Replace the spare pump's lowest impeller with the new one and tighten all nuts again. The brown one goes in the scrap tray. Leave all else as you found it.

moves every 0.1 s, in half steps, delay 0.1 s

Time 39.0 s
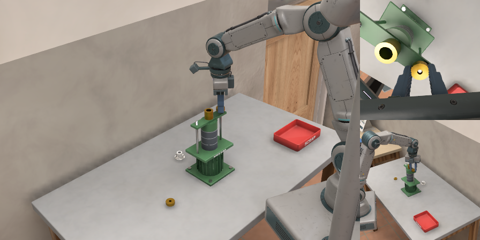C531 R525676563501600500496500600027e589584513

R496498499499374502500e518504522
R496498499498374501500
R498498499498374501500
R498498499499374502500
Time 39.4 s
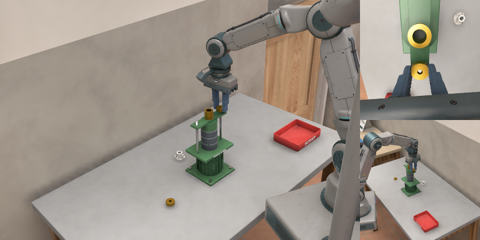C531 R525676564501600500420500560027e592585517

R499498498499382502500
R499498498499424502500
R499498498499468502500
hold
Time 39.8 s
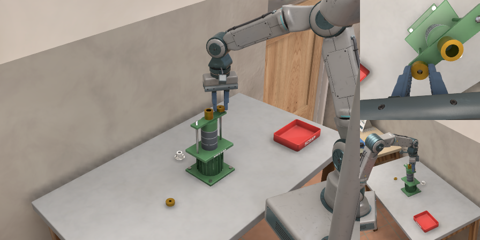C531 R524676564500600500401500488027e595586521

hold
R499498498500502500510
hold
hold
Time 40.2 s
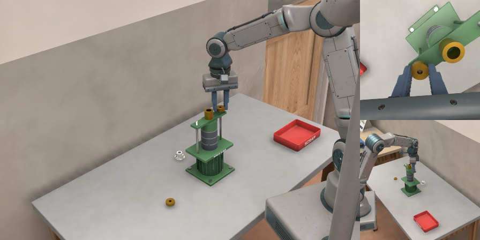C531 R524676564500600500401500485029e594586521

R502500501
R502500501498508501500
R502500501498548501500
R500500500500592500500
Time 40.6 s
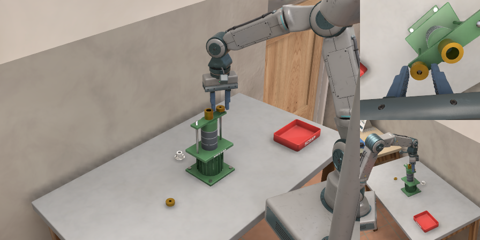C531 R524676563500600500401500487037e595586521

R500500500501616498500
R498500499500620500500
R500500500500620500500
R500500500500620500500
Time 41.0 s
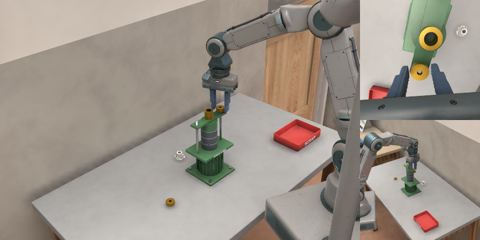C531 R524676563500600500417500556037e592585517

R500500500500620500500
R502500501500622500500
R502500501498622499500
R500500500498620499500
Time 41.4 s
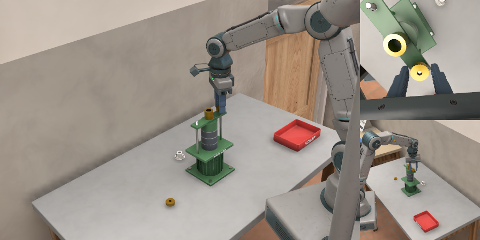C531 R524676564500600500488500599037e590584514

R500500500498620499500
R500500500501620498500
R500500500501622498500
R500500500500622500500
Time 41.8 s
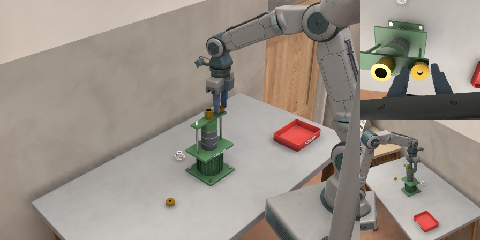C531 R524676564500600500567500574037e587584511

R500500500500620500500
R501500498500620500500
R500500500500620500500
R500500500500622500500
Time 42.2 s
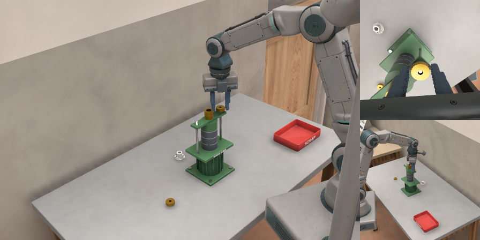C531 R524676563500600500600500498037e585584509

R500498500500622500500
R500500500500620500500
R500500500500620500500
R500500500500612500463
